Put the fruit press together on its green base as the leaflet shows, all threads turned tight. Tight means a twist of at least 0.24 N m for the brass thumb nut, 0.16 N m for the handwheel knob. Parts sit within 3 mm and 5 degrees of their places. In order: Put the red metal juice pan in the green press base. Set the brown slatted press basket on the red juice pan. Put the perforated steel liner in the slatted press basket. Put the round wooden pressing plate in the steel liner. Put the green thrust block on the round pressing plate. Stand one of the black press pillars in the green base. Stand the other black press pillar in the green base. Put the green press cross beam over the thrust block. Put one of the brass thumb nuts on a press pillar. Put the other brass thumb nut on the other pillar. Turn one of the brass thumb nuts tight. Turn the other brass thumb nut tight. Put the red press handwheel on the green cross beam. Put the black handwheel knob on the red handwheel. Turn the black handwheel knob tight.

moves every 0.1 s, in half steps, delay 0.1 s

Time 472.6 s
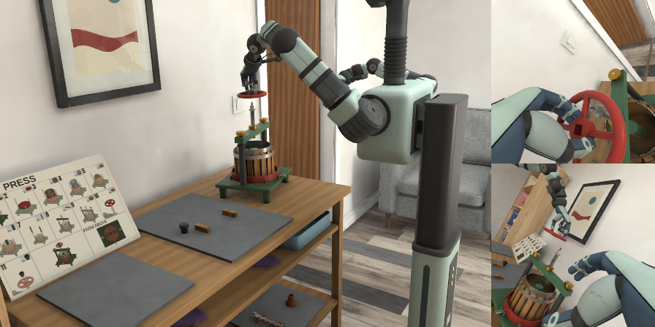C517 R579570708455574450419443488060t513503605i520576605m505576605r492534555e678566701 L503558663501600500538499408025t513480604i520443605m506442605r492464547e528513574

L496514540
L500502510
hold
hold
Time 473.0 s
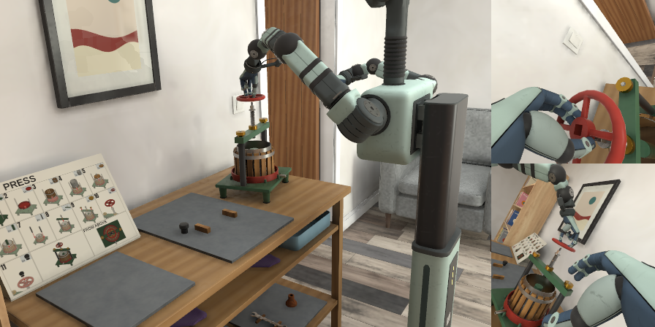C517 R579570709455574450419443488060t513503605i520576605m505576605r492534555e678566701 L502562675500600500542500409025t513480604i520443605m506442605r492464547e531517585

hold
hold
L504504499498500500500
L509510498498500502500
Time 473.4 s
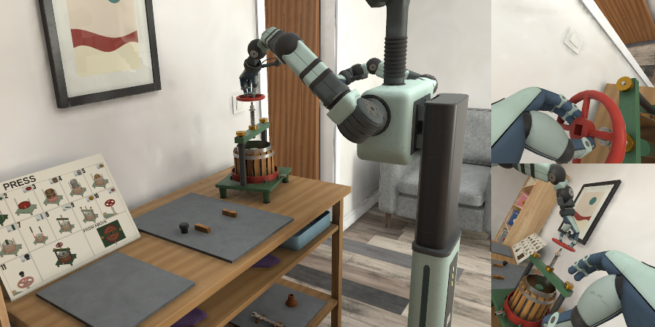C517 R579570708455574450419443488060t513503605i520576605m505576605r492534555e678566701 L502561674500600500542500409025t513480604i520443605m506442605r492464547e531517585

L507522493
L503530493
L501526494
L501514496
